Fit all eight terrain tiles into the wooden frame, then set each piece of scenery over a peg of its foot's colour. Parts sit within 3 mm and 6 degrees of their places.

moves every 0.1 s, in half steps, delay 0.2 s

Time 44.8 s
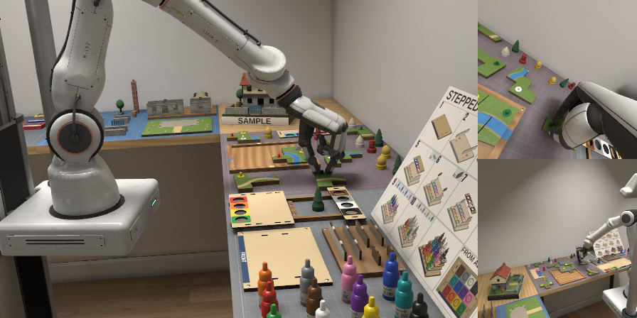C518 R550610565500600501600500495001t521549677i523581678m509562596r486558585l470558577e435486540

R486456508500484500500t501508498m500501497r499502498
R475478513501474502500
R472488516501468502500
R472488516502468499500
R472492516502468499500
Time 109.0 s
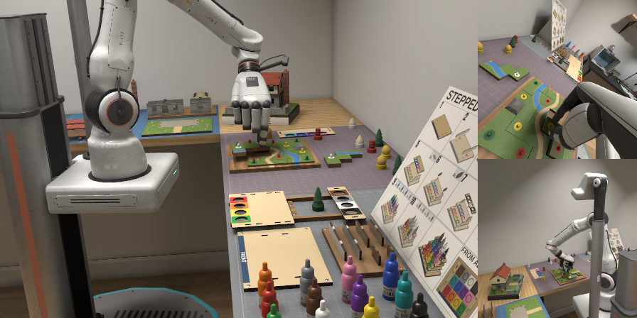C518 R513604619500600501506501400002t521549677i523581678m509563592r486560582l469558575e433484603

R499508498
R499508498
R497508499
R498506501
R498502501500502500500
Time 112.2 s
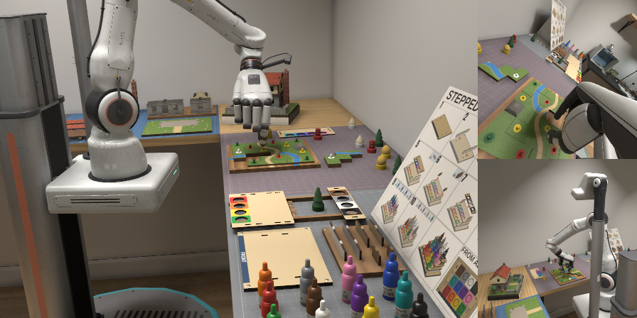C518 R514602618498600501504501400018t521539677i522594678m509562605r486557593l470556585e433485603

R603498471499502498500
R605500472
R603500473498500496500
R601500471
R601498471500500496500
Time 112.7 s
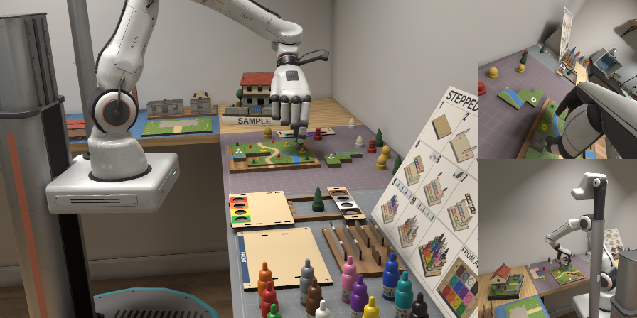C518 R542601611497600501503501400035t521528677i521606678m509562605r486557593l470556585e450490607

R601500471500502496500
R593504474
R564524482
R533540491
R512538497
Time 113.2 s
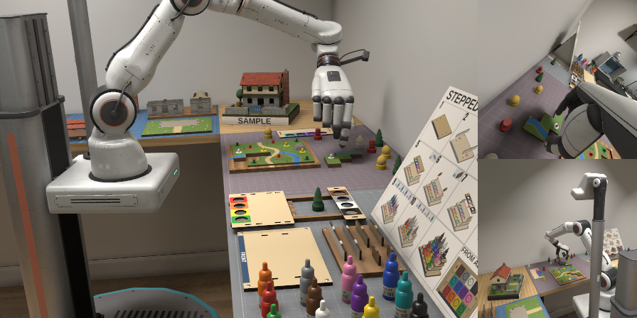C518 R567601605498600501502501400035t521527677i522606678m509562605r486557593l470556585e469502608

R502526499
R497514499498500496500
hold
hold
hold
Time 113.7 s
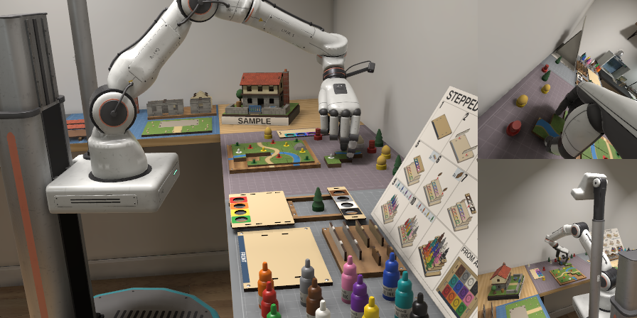C518 R571610604500600500502500400035t521527677i522606678m509562605r486557593l470556585e474506609

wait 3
Rt501506500i500496500
hold
Rt500506500i500496500
Rt500505500i500496500
Rt500504500i500496500
Rt500499500i499500500
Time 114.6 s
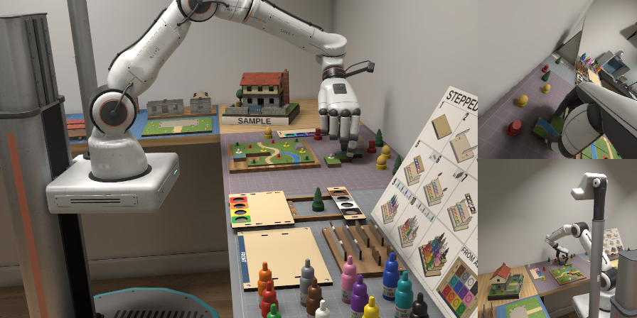C518 R571610604500600500502500400029t522532677i522603678m509562605r486557593l470556585e474506609

Rt500503499i500497499l500500499
Rt500507499i500493499m500500496r500501496l501500496
Rt500510498i501490498r500500496
Rm500500495r500500496l501501496
Rm500500495r500500496l501501496
Rr500500496
Rm500500496r499501496l501501497
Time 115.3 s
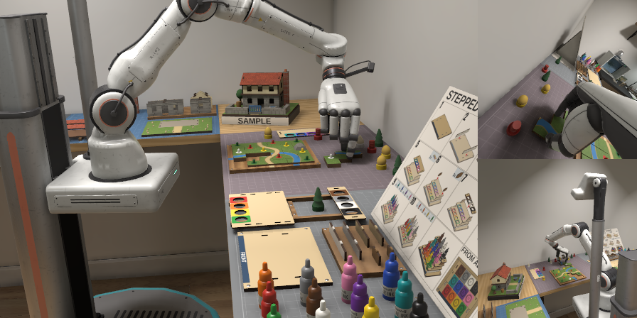C518 R571610604500600500502500400027t521534677i521602678m509562601r486557590l470556581e474506609

Rm500500496r499501496l500501497
hold
R497484499m500500496r500501496l500501497
R497460499m500500496l500501497
R478442498
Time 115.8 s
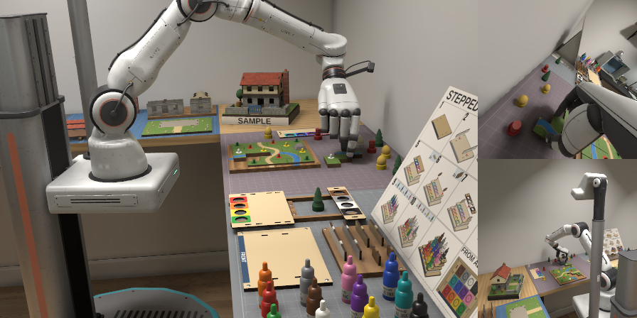C518 R571610604500600500502500400027t521534677i521602678m509562594r486558584l470558576e474506609

R444442499502498499500m500501497r500502498l500501498
R414458501
R397480501500498500500
R388496501m500501500r499502499
R382500503500498500500
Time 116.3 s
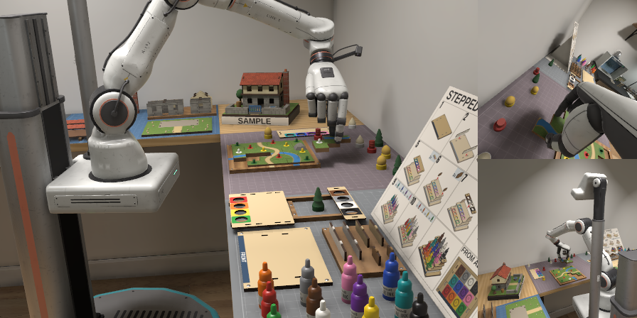C518 R561598604501600501503501400027t521534677i521602678m509563589r486560580l469559572e462497606

R384500502
R384498502
R386498502499498503500
R386500502
R405510500
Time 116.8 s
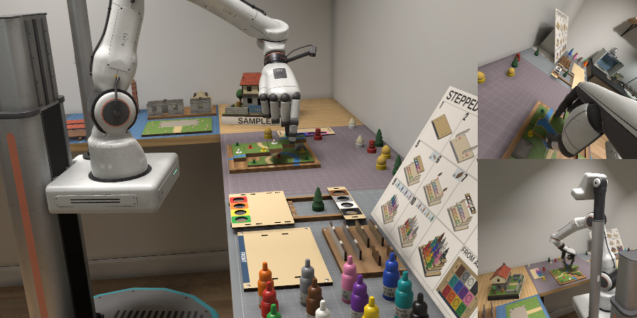C518 R533597605503600501505501400028t521534677i521602678m509564589r486561579l469560572e437485601

R437526500501500502500
R468534500
R489528500
R497516499
hold
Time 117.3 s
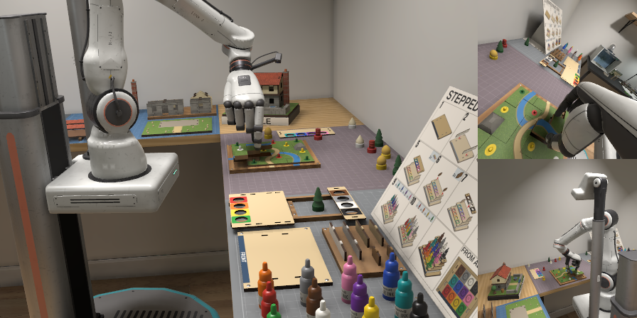C518 R508602606504600501506500400028t521534677i521602678m509564589r486561579l469560572e423482595

R499500498
hold
hold
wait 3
R501500497499500503500
R503504497500498504500
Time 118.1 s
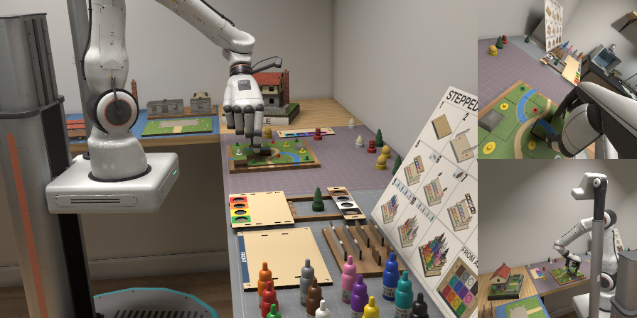C518 R508604606502600501506501400028t521534677i521602678m509564589r486561579l469560572e424483596

R503506497500498504500
R499506498
R499506498
R499508498
R499508498
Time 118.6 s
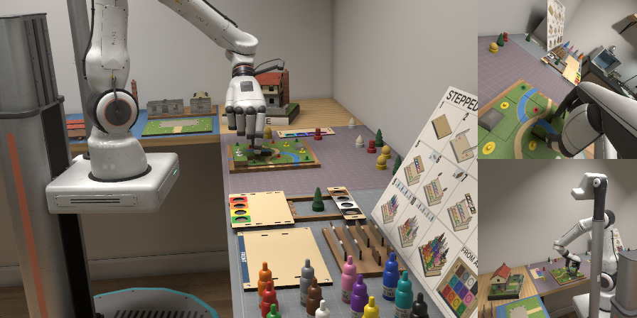C518 R509605605499600500507500400028t521534677i521602678m509564589r486561579l469560572e426483597

R497506499
R497504499
hold
hold
hold
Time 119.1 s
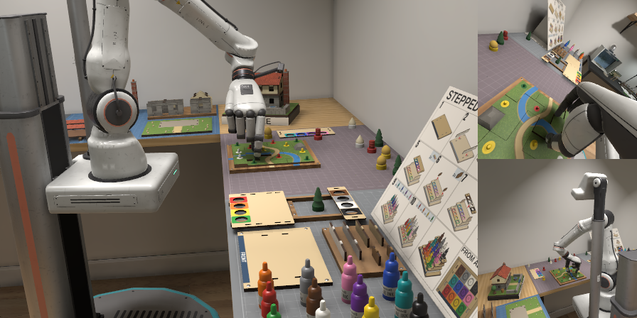C518 R508607605500600500507500400028t521534677i521602678m509564589r486561579l469560572e427483598

Rt501508499i501492499m500499501r500499501l501499501
Rt501503499i501496499m500498507r500499502l500500504
Rt500497500i500501500m500499508r500498507l500499507
Rt500495500i500503500m500498512r500498508l501497507
Rt500494500i500504500m499499510l501498506
Rt500496500i500503500m499500508
Rm500500503r500500503l500500502
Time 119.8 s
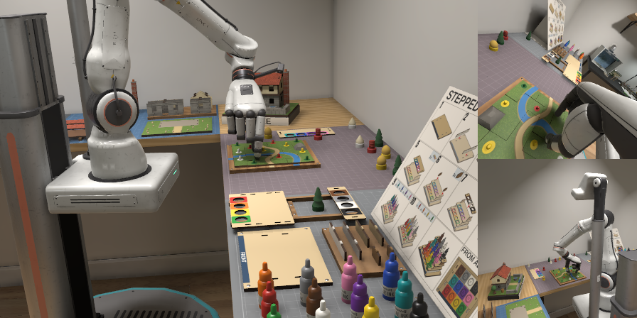C518 R508607605500600500507500400028t522533677i522601678m509562596r486560584l468559577e427483598

Rm500501501r500500503l500500502
Ri500499500r500500503l501500502
Rr500500503l501500502
R500498500r500499502l501499501
R499494498l501499501
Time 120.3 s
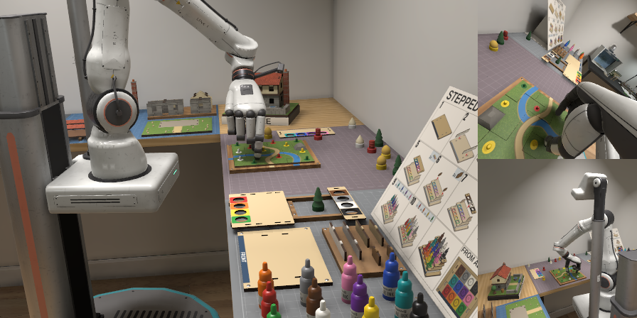C518 R508607605500600500507500400034t521528677i522605678m509562605r486558591l469557583e427483598

R499492498r500499501
hold
hold
hold
R499480498
R499458498
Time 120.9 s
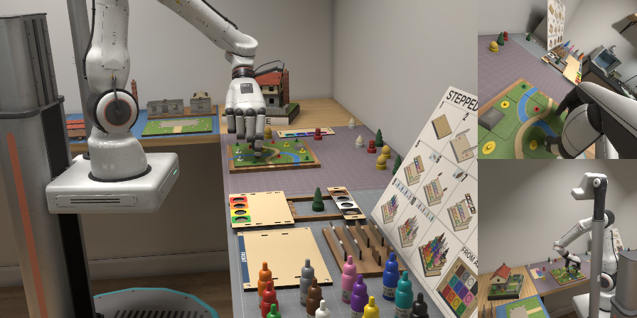C518 R509606605500600500507500400034t521528677i522605678m509562605r486557593l470556584e427483598

R499442498
R504436494
R517440482
R529452471
R532470467
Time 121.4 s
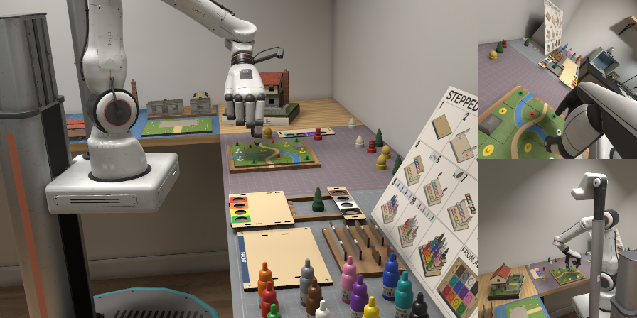C518 R509595605500600500507500400034t521528677i522605678m509562605r486557593l470556584e421482594

R527484471
R515494483
hold
hold
hold
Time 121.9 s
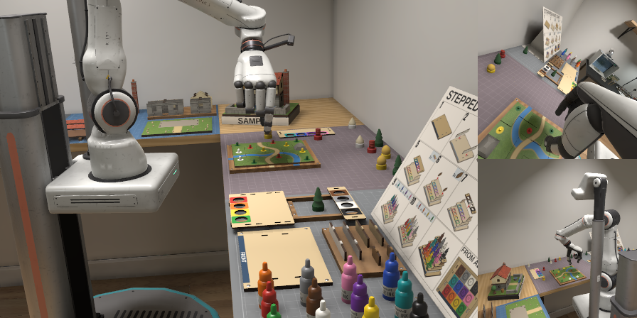C518 R516587598499600501507501400034t521528677i522605678m509562605r486557593l470556584e421482594

Rt500499500i500502500m500500501
Rt500490502i501509502m499501516
Rt500476502i506528502m498513544
Rt500465500i506536500m498553566
Rt501472498i508527498m500582554
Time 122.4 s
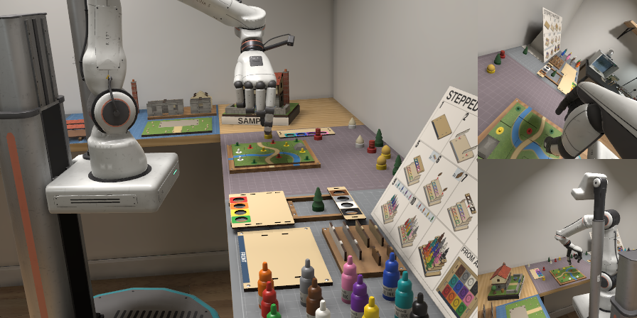C518 R516588598500600500507500400038t521526677i522608678m509561609r486557593l470556584e421482594

R499498498t500479496i507516497m502573527
Ri505508498m502534504
Ri503505499m502513500
hold
hold
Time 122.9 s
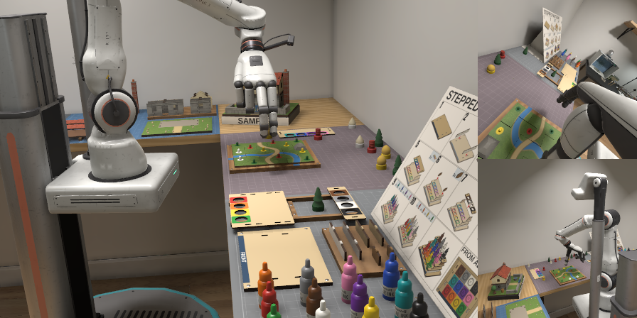C518 R516587598500600500507500400136t521486675i533648677m508644678r486557593l470556584e421482594

R507500491500494500500t500508502i500498501m500496500
R517500482499486503500t500514502i500492501m500490500
R523500477498482505500t500517501i500488501m500489500
R528500473497480503500t500512500i500491500m500489500
R534502467497478503500t500509500i500496498m500489500
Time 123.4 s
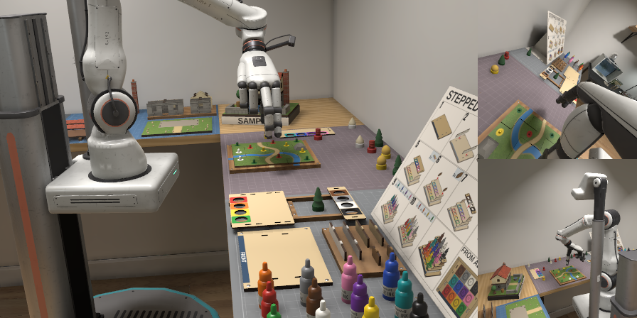C518 R518588596498600500514500401125t521495677i533641679m509642678r486557593l470556584e421482594

R538502461498472505500t500511500i500495499m500488500
R543500458496470506500t500514500i500491500m500488500
R545500458495468504500i500489500m500488500
R547502457495466504500t500510500i500490500m500488500
R546502455493466505500t500509500i500490500m500488500
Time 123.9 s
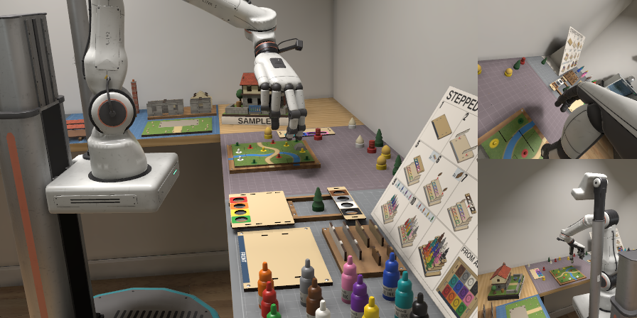C518 R529588586492600496538500408091t521514677i533628679m509624678r486557593l470556584e424482594

R547500452493466503500t500509500i500489500m500488500
R548500454492466501500t500508500i500489500m500487500
R546500455492466501500t500508500i500489500m500487500
R546502455492466501500t500509500i500488500m500487500
R546502455492466501500t500509500i500487500m500494500
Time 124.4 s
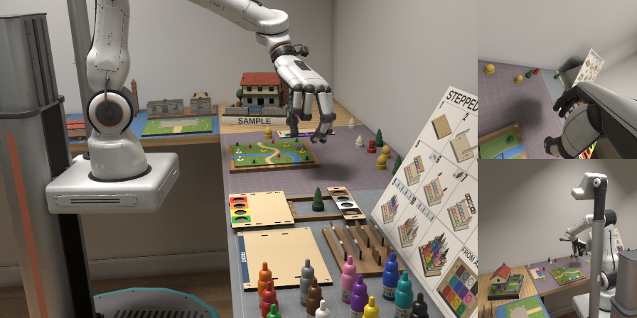C518 R542589573489599488567498425060t521527677i533612678m509604678r486557594l470556584e429483593

R546502455492466501500t500510500i500487500m500494500
R544502456492466501500t500501499i500498499m500497499
R546500455491464499500t500505499i500497499m500494499r500500497l500500497
R544502456491466499500t500502500i500497500m500499500r500500501l500500501
R544500456491466499500t500502500i500496500m500499500r500500501l501500500
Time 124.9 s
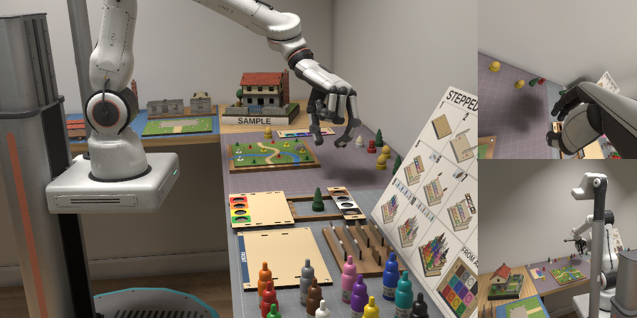C518 R555590561490597477587497451036t521537676i533597678m509593678r486557593l470556584e435484591

R544502456492466497500t500505499i500496499m500499499r500501498l500500498
R544500456492466497500t500499500i500499500m500501500r500500501l501500500
R542502455492466497500t500500501r500500501l500500501
R542500455492466497500t500499501
R537500459492470497500
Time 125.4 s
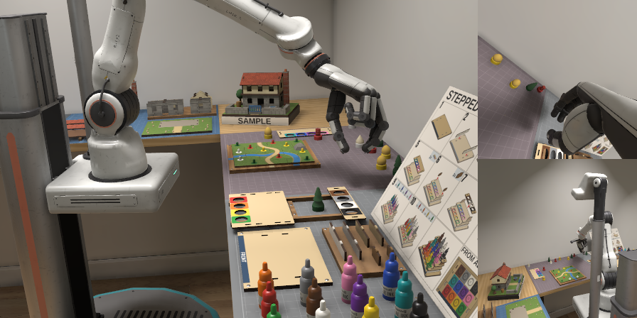C518 R567591549498595469598496479028t522542676i533592677m509591677r486558592l470556583e443486587

R531500465494474496500
R528500469494476496500
R526500470494478496500
R525500472497480497500
R525500472497480497500
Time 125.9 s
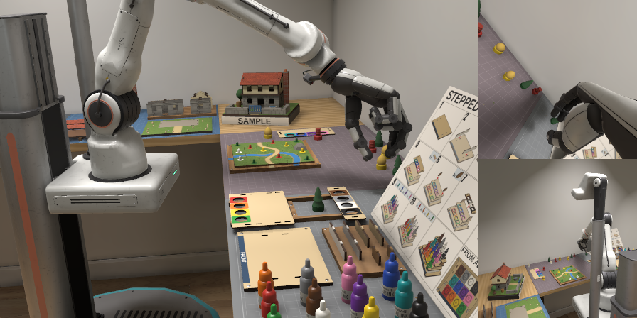C518 R579592538509592463599494510031t521541677i533593678m509592678r486557594l470556585e450489581

R525502470496480495500
R525500472496478495500
R525500470494478496500
R530500468494474496500
R533502465494472496500
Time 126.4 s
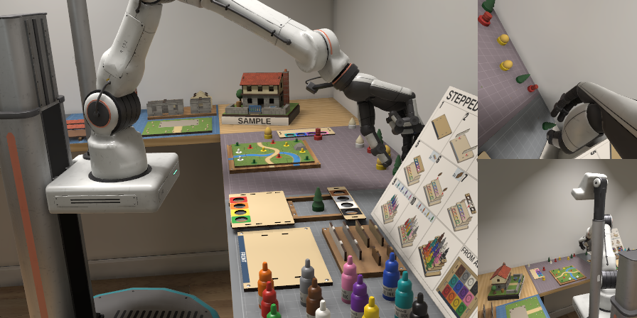C518 R587592530519590462595492529031t521541677i533593678m509592678r486557594l470556585e456493576

R534502462494472496500
R532502463495472493500
R523512473496480495500
R513524484497488497500
R506520493
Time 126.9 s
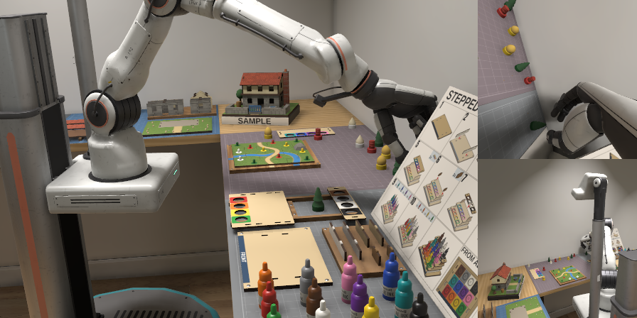C518 R596593521531588463586492551031t521541677i533593678m509592678r486557594l470556585e464500567

hold
hold
hold
hold
hold
hold
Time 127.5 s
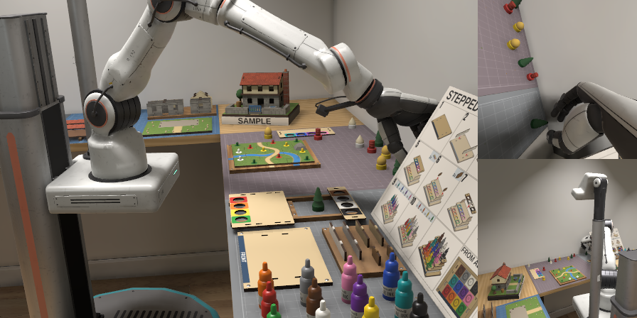C518 R598597518534587463583492556031t521541677i533593678m509592678r486557594l470556585e467503564

hold
hold
R497496503
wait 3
R501518502t500506500i500495500m500495500
R501538502
R499548503i500495500m500495500
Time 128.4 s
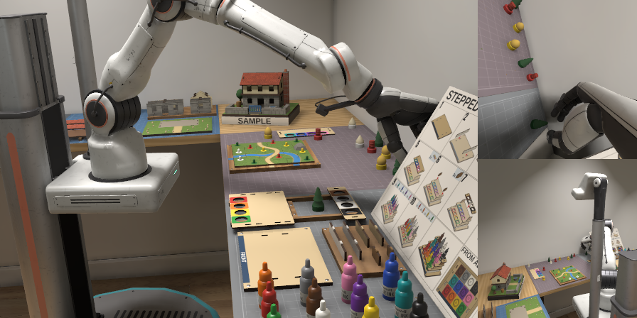C518 R598597519534587463583491556031t521541677i533593678m509592678r486557594l470556585e466503564

R499546503t500505500i500495500m500495500
R498536501t500504500i500495500m500495500
R498524501t500505500i500495500m500495500
R498510501t500500499i500499500m500495500
Rt500502499i500498499m500499499
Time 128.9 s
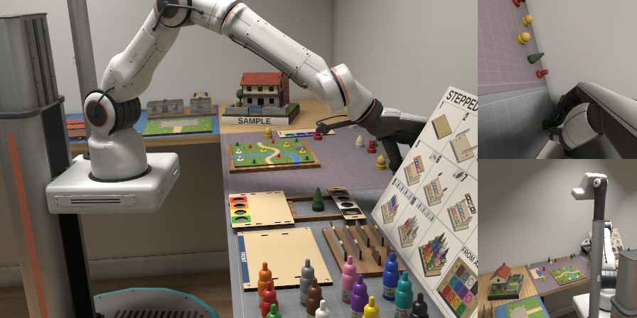C518 R599608519534587463583492556015t521548677i534585678m509584678r486557594l470556585e470507563

R498502501t501507498i500497499m500498499r500500498l500500498
Rt501509498r500500496l501500496
Rr500500496
Ri499497499r500500496l501501496
Rr500500496l501501496
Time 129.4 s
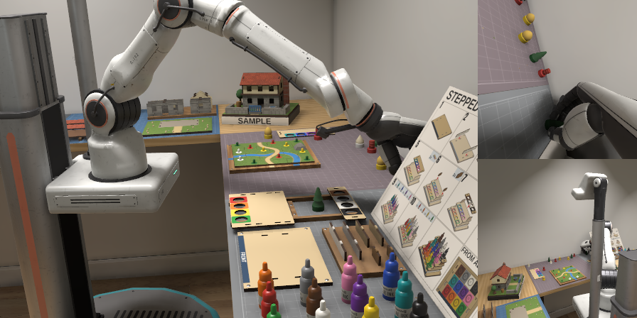C518 R599609519534587463583491556013t521549677i534584678m509583678r486557592l470556583e470507563

Rr500500496
R498496501r500501496l500501497
R498474501r500501496l500501497
R495448504503500501500
R481438527515506509500m500497498r499501497l500501498
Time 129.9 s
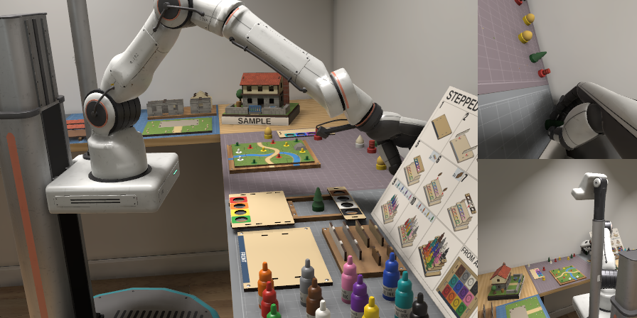C518 R599609519534587463583491556013t521549677i534584678m509583678r486557586l470557577e470507563

R461450553526512522500
R447470572534516529500
R438488582538520530500r500502499
R434498588535520527500
R432498591531520522500
